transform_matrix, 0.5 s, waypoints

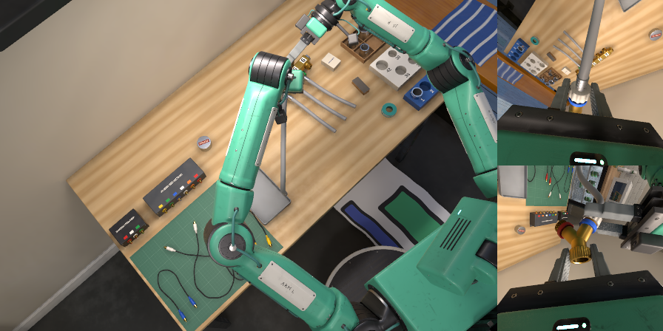R 688 -2 1363, -6 88 -48, -48 39 79, 33. L 636 45 1342, 20 -30 -93, 67 73 -10, 33. Camera 150 370 2332, 35 -12 -93, -57 -82 -11
right matrix: -0.875 -0.480 -0.064 0.688 -0.278 0.391 0.877 -0.002 -0.396 0.786 -0.475 1.363; gripper: 0.033
left matrix: -0.713 0.674 0.196 0.636 0.609 0.733 -0.305 0.045 -0.349 -0.098 -0.932 1.342; gripper: 0.033

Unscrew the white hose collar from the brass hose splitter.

right matrix: -0.876 -0.476 -0.075 0.688 -0.282 0.381 0.881 -0.002 -0.391 0.793 -0.468 1.364; gripper: 0.000
left matrix: -0.884 0.346 -0.316 0.636 0.432 0.338 -0.836 0.045 -0.182 -0.875 -0.448 1.339; gripper: 0.025
